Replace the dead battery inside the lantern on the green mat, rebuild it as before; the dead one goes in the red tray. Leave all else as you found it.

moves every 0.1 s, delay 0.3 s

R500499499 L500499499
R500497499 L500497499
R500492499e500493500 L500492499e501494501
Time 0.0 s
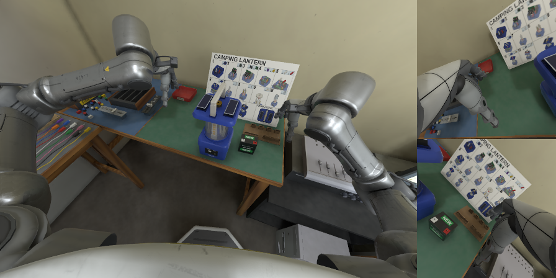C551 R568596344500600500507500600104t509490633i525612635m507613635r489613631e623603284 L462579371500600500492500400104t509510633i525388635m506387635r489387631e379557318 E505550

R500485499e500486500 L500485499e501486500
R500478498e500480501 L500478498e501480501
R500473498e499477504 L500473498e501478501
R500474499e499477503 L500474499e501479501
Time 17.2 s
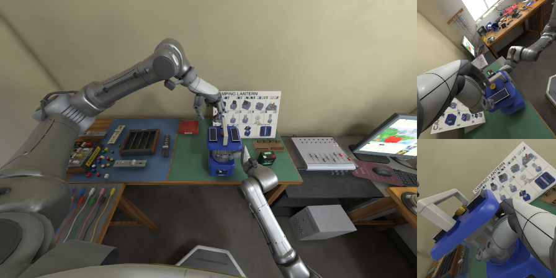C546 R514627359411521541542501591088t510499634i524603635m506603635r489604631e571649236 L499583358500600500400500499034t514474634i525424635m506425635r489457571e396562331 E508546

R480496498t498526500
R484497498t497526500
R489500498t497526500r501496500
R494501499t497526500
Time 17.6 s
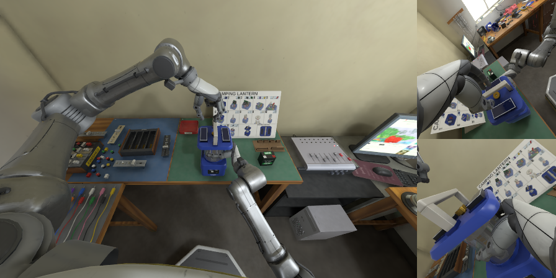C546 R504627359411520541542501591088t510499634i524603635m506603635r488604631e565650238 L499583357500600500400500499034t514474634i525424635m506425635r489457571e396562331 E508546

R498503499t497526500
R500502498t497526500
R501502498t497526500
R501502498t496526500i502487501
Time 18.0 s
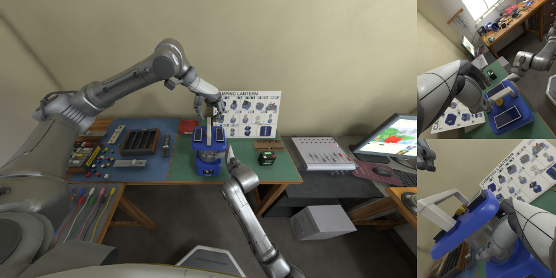C546 R498627359411520541542501591088t510499634i524603635m506603635r488603631e559650238 L499583358500600500400500499034t514474634i525424635m506425635r489457571e397562331 E508546

R501503498t496526500m501493500
R501503498t496526500r500496501
Rt496526500
R501503499t497519500i500491501m500495500r499497500
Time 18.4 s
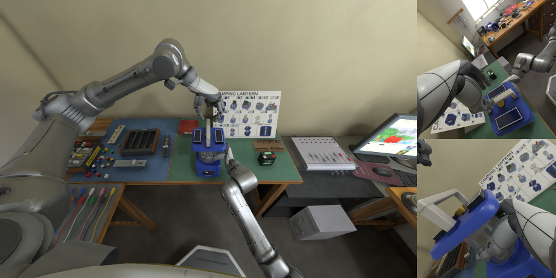C546 R498630359411520541542501591088t510499634i524602635m506603635r489603631e559650237 L499583358500600500400500499034t514474634i525424635m506425635r489457571e397562331 E508546

Rt499506500i500497500m500498500r500499500
Rt500499500i499500500m499500500r500500499
Ri499501500m499501500r500501500
Rr500501500
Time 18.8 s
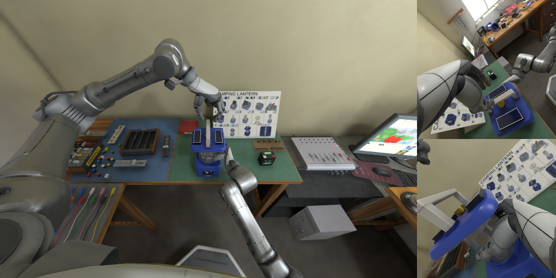C546 R498631360411520541542500591088t510498634i526602635m507603635r489603631e559650237 L499583358500600500400500499034t514474634i525424635m506425635r489457571e397562332 E508546

R501501499t500500501i500501500m500501500r500502500
Rt500498500i500503500m500503500r500503500
Rt499494499i500507500m500507500r500507500
Rt499494499m500507500r500507500
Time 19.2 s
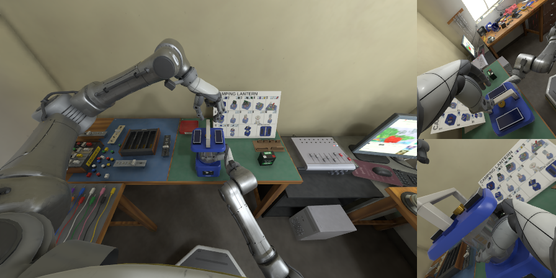C546 R498631360411520541542500591092t510496633i525604635m506604635r489605631e559650237 L499583358500600500400500499034t514474634i525424635m506425635r489457571e397562332 E508546

Ri500504500m500505500
Rt500499500
hold
hold
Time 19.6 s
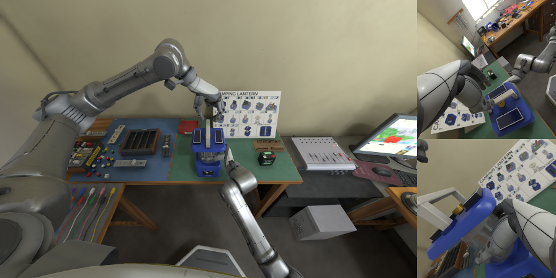C546 R498631360411520541542500591104t509491633i525611635m506611635r489611631e559650237 L499583358500600500400500499034t514474634i525424635m506425635r489457571e397562332 E508546

hold
Ri500502499
hold
R502499498i500503499
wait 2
Ri500501500
hold
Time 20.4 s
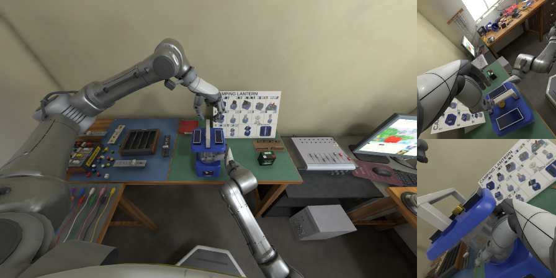C546 R498631360411520541542500591104t509490633i525611635m506612635r489613631e559650237 L499583358500600500400500499034t514474634i525424635m506425635r489457571e397562332 E508546

R500499499 L501501499
R499497498 L500506500
R497496498t501504501i500497501m500498500r500497500 L498513501
R498496498t501508501i500493501m500495500r500494500 L497520502
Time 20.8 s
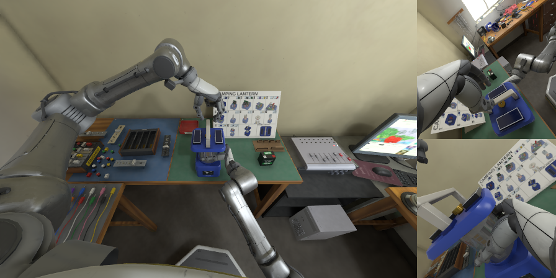C546 R498631359411520541542500591104t509490633i525613635m506612635r489613631e559650237 L499583358500600500400500499034t514474634i525424635m506425635r489457571e397562332 E508546

Ri500492501m500492500r500491500 L497525502501500500500
Rt501504500i500501500m500490500 L499523500
Rt501503500m500495500r500494500 L500518499
Rt500499500i500501500m501500500r499499501 L501514498
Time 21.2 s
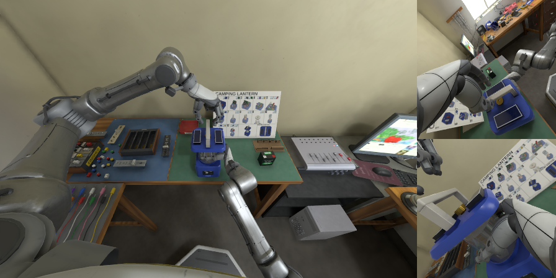C546 R497630359411520541542500591097t510496634i525609636m506609635r489608631e558650237 L498590359500600500400500499034t514474634i525424635m506425635r489457571e396565331 E508546

Rt500508501i500489502m500498500r500498501 L501512498
Rt500518501i499485502m500495500r500497501 L501507498
Rt501525501i499486502m500492500
Rt500524501i500490502m500492500r500496500 L500499499
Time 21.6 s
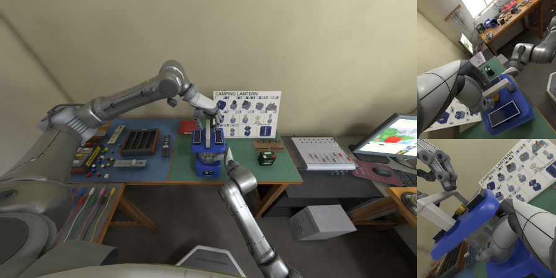C546 R497630359411520541542500591095t510497634i525610635m507605635r489605631e558650237 L497598359500600500400500499034t514474634i525424635m506425635r489457571e395570329 E508546

Rt500524500i500490501m500491500
Rt500524500r500495501
Rt500524500
Rt500524500m500490500
Rt500523500
Rt500523500r500496500 L502499498
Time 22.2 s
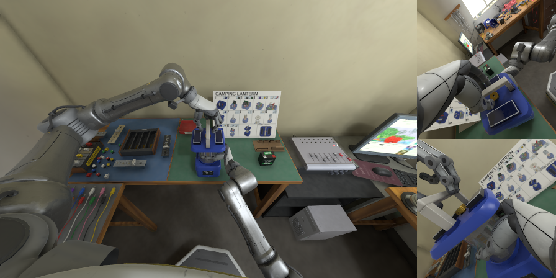C546 R497630359411520541542500591088t510500634i525604636m507604635r489605631e558650237 L497599359500600500400500499034t514474634i525424635m506425635r489457571e394571329 E508546

Rt500524500
Rt500524500
Rt500524500r500495501
Rt500524500
Rt500524500
Rt499524500 L502499499t500497500i500503500m500503500
Rt499524500 L503498499t501496500i500505500m500504500
Rt499524500 L504498498m500505500
Rt499524500 L502499498t500497500i500505500m500504500
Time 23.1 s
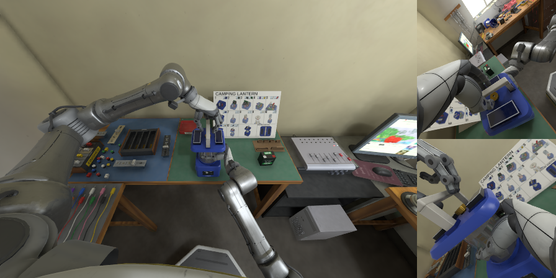C546 R497630359411520541542500591088t510500634i525604636m507604635r489605631e558650237 L498599359500600500400500499034t514474634i525424635m506425635r489457571e395571329 E508546

Rt499524500 Lt500497500i500505500m500504500
Rt499524500 Li500505500m500504500
Rt499524500 Lt500497500i500505500m500505500
Rt499524500 Lt500497500i500505500m500505500
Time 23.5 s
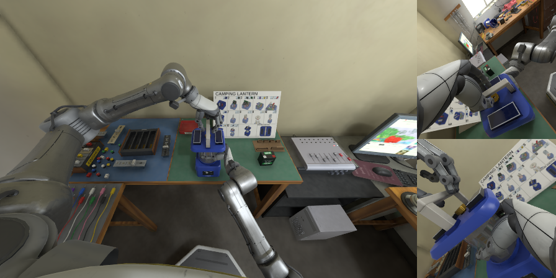C546 R497630359411520541542500591088t510500634i525604636m507604635r489605631e558650237 L498599359500600500400500499024t515470634i525430635m506430635r489457571e395571329 E508546

Rt499523500 Lt500497500i500505500m501505500
Rt499524500 Lt500497501i500501500m500505500
Rt499524500 L501499499t500493498i499504498m500503498
Rt499524500 Lt502477491i498512495m499510494r500499497
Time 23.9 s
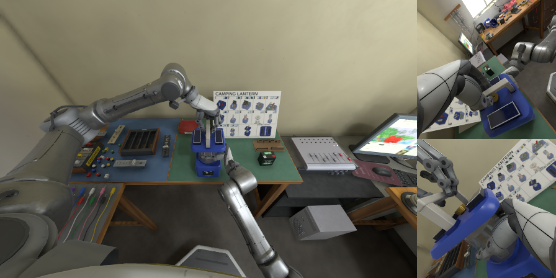C546 R497630359411520541542500591088t510500634i525604636m507604635r489605631e558650237 L498599359500600500400500499015t516467634i526436636m506436635r489457571e395571329 E508546

Rt499524500 L501498499t505463482i496520492m499517490r500500497
Rt499524500 L501496498t505460479i496521490m499519489r500500497
Rt498524500 L501494498t505460479i496522490m498520489r500500497
Rt498524500 L501494498t505461480i496523490r500500497
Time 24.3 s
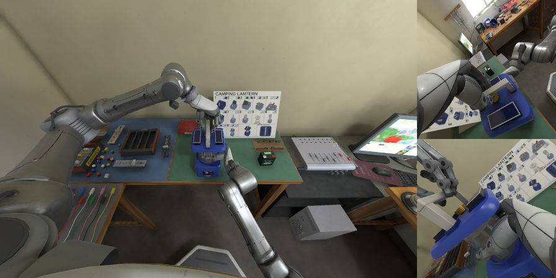C546 R497630359411520541542500591088t510500634i525604636m507604635r489605631e558650237 L498599359500600500400500499011t516465634i526438635m507437635r489456571e395571329 E508546

Rt498524500 L501494499t505460480r500500497
Rt498524500 L501494499t505461480r500499497
Rt498524500 L500494499t505460480r500499497
Rt498524500 L500493499t504460479i501523489m497519490r500499497
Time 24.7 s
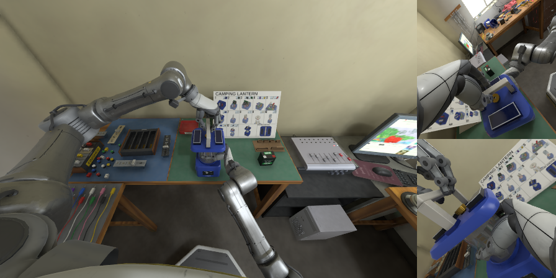C546 R497630359411520541542500591088t510500634i525604636m507604635r489605631e558650237 L498597359500600500400500499009t516463633i523438635m508438635r489456566e396571329 E508546

Rt498524500 L501491498t504460479r500499497
Rt498524500 L501488498t504460479
Rt498524500 L501489498t504460480i498522490m496520489r500499499
Rt498524500 Lt504460479i497521490r500499499
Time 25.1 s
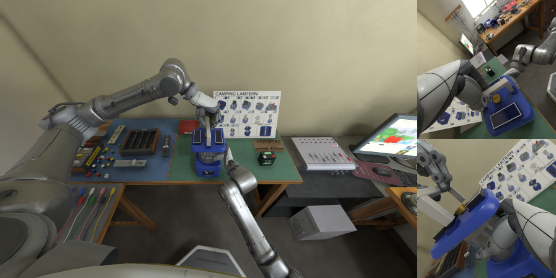C546 R497630359411520541542500591088t510500634i525604636m507604635r489605631e558650237 L498595359500600500400500499009t516464633i521438635m508439634r489455563e396569330 E508546

Rt498523500 Lt504460480i499522490
Rt498523500 Lt504459479i501522489
Rt498524500 Lt504460479i500522490
Rt498524500 L502496502t504460479i496519491m495521488
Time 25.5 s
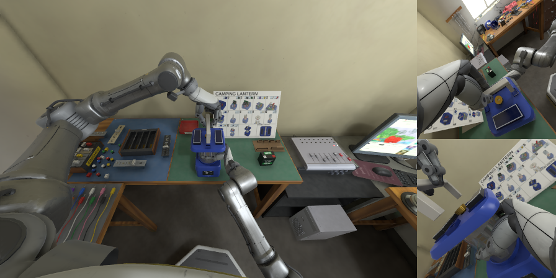C546 R497630359411520541542500591088t510500634i525604636m507604635r489605631e558650237 L498592359500600500400500499009t516464634i520439635m508439634r489454560e396567330 E508546

Rt497524500 L505490508t504459479i496518492
Rt497523500 L509482516t504460479i499521490
Rt497523500 L513475524t504460480i499522490m498520489
Rt497524500i500491502 L515472533t504460479i494518492
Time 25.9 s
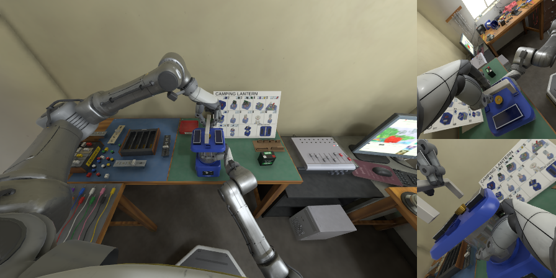C546 R497630359411520541542500591088t510500634i525604636m507604635r489605631e558650237 L499591359500600500400500499009t516464633i523439635m509438635r489454560e396567331 E508546

Rt497524500 L515473540500500499500t504459479i493516493
Rt497523500 L511486544t504459479i496520491
Rt497523500m501491500 L504508544500500499500t504460480
R500499499t497524500 L496530537t504460480
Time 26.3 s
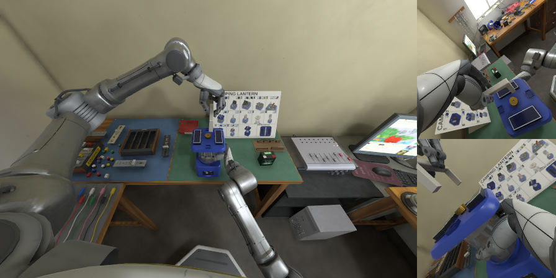C546 R497630359411520541542500591088t510500634i525604636m507604635r489605631e558650237 L503583370500600500400500499009t516464633i525439635m507439635r489454560e404561335 E508546

Rt497524500 L491544528t504460480
Rt497524500m500491500r499496500 L488551520501500499500t504460479e501525497
Rt497524500 L488554515t504460479e498525495
Rt497524500 L489555511t504460480
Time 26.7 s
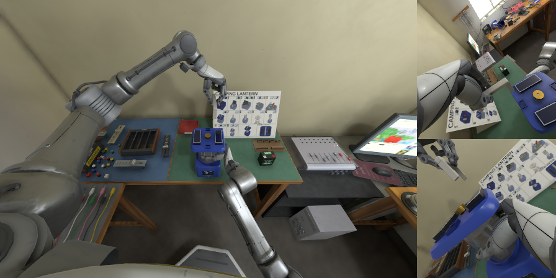C546 R497630359411520541542500591088t510500634i525605636m507604635r489605631e558650237 L505582386502600499400502500009t516464633i525438636m506439635r489454560e414561339 E508546

Rt497524500r500495501 L491555507t503460480
Rt497524500 L492555504t503460480
Rt497524500 L493555502t503460480
Rt497524500 L493555501t503460480
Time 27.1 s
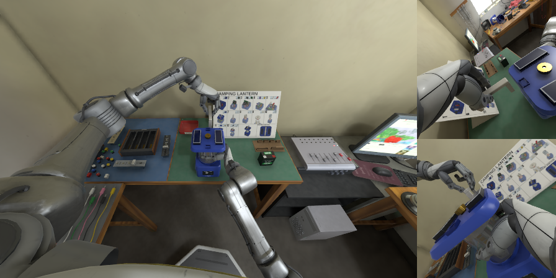C546 R497630359411520541542500591088t510500634i525605636m507604635r488605631e558650236 L500607395503600499400503500009t516464633i525438636m506439635r489454560e414571337 E508546

Rt497524500r500496500 L493555500t503460480
Rt497524500 L494553500t503460480
Rt497524500 L495550500500501500500t503460480
Rt497524499r500495501 L497542499t503460480
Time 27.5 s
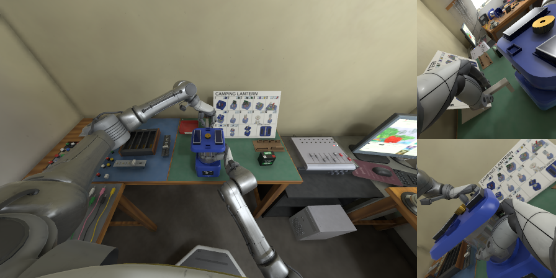C546 R497630359411520541542500591088t510500634i525605636m507604635r489605631e558650236 L497627397503600499400503500009t516464633i525438636m506439635r489454560e415583334 E508546

Rt497524499 L499531499501500500500t503460480e509511497
Rt497524500 L500519499t503460480
Rt497524500 L500511499t503460480
Rt496524500 L501506498t503460480
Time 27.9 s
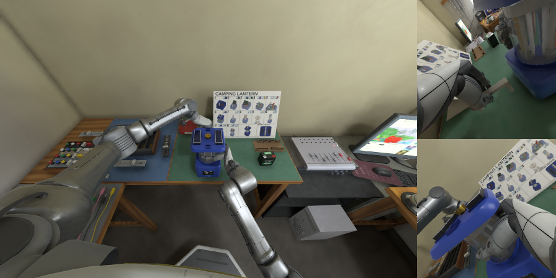C546 R497630359411520541542500591088t510500634i525605636m507604635r489605631e558650236 L495650398503600498400503501009t516464633i525438636m506439635r489454560e418593331 E508546

Rt496524500r500496500 Lt503460480
Rt496524500 Lt503460480
Rt496524500 Lt502460480
Rt496524500r500495501 Lt502460480
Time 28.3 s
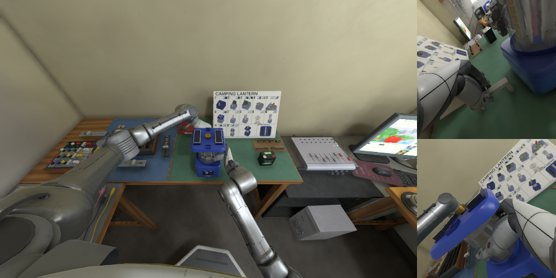C546 R497630359411520541542500591088t510500634i525605636m507604635r489604631e558650236 L495658398503600499400503500009t516464633i525438635m506439635r489454560e420595330 E508546

Rt496524500 Lt500478492i499511496m499510495
Rt496524500 Lt500499500i500501500m500501500
Rt496524500 Lt500501500i500499500m500499500
Rt496524500i500491501r500496500
Rt496524500 L500500499i500499500m500499500
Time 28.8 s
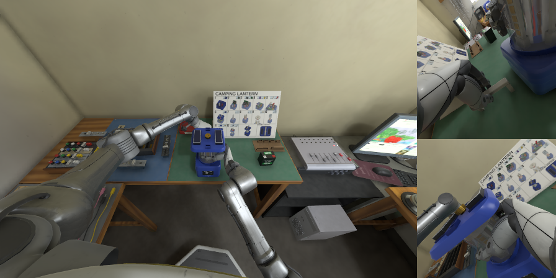C546 R497630359411520541542500591088t510500634i525605636m507604635r489604631e558650236 L495658398503600499400503500010t516465634i525438636m506438635r489454560e420595330 E508546

Rt496524500 Lt500500499i500499500m500499500
Rt496524500r500495501 Lt499504500i499495500m500495500r500500501
Rt496524500 Lt499507500i500490499m500489499r500502505
Rt496524500 Li500492500m500492500r500503507
Rt496524500 Lt500502500i501496500r500503507
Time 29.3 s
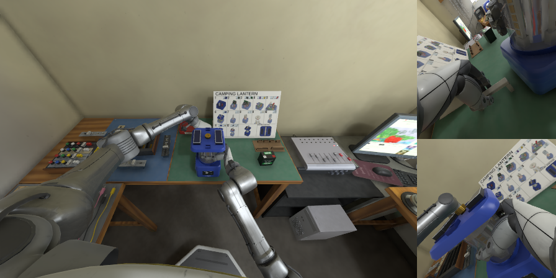C546 R497630359411520541542500591088t510500634i525604636m507604635r489604631e558650236 L494659398503600499400503500014t516467634i525436636m506436635r489454560e420595330 E508546

Rt496524500 L500494498r500501506
Rt496524500 L500487498t500498501
Rt496524500 L499476500500501500500t500500501i500499500m500499500
Rt496524500 L497466502500502500500r500500501
